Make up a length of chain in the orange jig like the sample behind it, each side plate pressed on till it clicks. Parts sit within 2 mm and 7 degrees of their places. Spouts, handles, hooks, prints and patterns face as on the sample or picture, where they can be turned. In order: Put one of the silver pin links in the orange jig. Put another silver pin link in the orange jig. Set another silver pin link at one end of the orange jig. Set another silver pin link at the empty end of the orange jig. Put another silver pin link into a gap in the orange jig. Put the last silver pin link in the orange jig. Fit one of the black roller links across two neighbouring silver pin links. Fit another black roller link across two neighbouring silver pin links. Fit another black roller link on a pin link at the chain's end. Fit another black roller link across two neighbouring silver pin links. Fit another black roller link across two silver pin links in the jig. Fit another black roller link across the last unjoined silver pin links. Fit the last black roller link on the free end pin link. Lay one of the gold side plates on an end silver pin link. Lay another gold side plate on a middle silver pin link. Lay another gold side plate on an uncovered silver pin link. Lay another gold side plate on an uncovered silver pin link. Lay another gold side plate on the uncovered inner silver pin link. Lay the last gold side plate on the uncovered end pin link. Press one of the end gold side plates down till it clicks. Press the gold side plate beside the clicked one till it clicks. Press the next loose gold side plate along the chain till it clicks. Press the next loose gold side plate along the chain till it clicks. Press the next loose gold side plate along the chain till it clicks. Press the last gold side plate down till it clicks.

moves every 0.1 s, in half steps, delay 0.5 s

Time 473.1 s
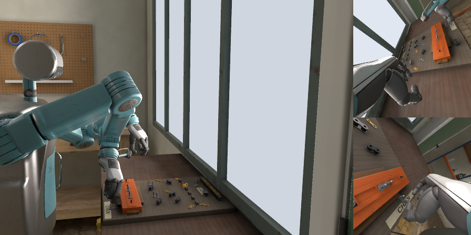C508 R444598487480597486545497411014t517527606i517567608m506544574e458510463 L457583575500600500425500566015t517475606i517432608m506457574e385572618

R500508500t500499500i500499500m500500501
Rt500502500i500498500m500500499
Ri500501501m500500501
R500500500
Rt500502500i500498500
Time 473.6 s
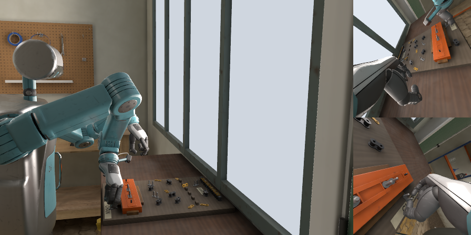C508 R443603487480597486545497411008t518530606i518562607m506544573e458512465 L457583575500600500425500566015t517475606i517432608m506457574e385571618

Rt500505500i500495500
hold
Ri501495500
Rt500502500i501495500
Ri501495500
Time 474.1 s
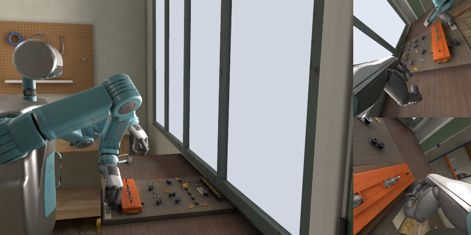C508 R444604487480597486545497411005t518532606i518561608m506544574e458512465 L457583575500600500425500566015t517475606i517432608m506457574e385571618

Rt500502500i500496500
Rt500499499i500499499
Rt500501498i500498498m500500498
Rt501502498i501497497m500500497
Rt501504498i501496498m500500497
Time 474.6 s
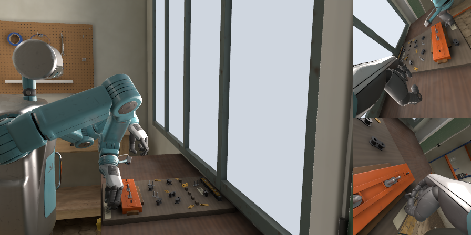C508 R443604487480597486545497411000t518537606i519554608m506544574e458512466 L457583575500600500425500566015t517475606i517432608m506457574e385571618

Rm500500497
Rm500500497
Rm500500497
Rt500504499m500500497
R500498500m500500497
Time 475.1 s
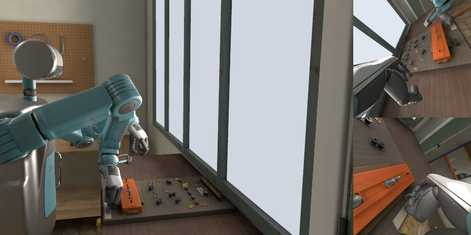C508 R443604487480597486545497411000t518537605i519552607m506544571e458512465 L457583575500600500425500566015t517475606i517432608m506457574e385571618

R500488500
R500474500500498500500m500500497e501488486
R506462501500490500500e506490477
R514460503502478500500e509496473
R519472505502462500500i500496498m500501499
R521486505504448499500
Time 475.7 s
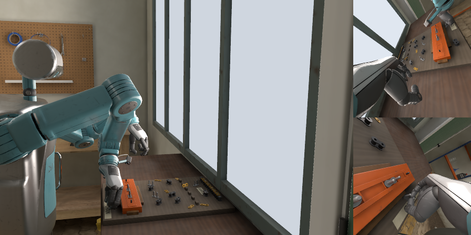C508 R443603487480597486546497411000t518537606i520552608m506544566e458511465 L457583575500600500425500566015t517475606i517432608m506457574e385571618

R521494507504442499500
R525498508504440499500
R525500506504440501500
R526500504504440501500
R525500506503442503500e512498458
